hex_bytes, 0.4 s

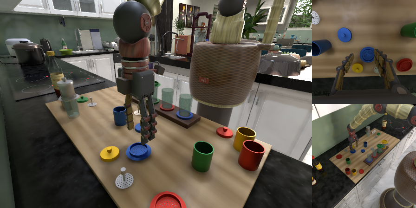R -49 261 370, 0 100 1, 70 0 -72, 70. Camera 341, 0 43 90, 100 -1 0

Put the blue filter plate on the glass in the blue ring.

74E8D38CC80080080077F
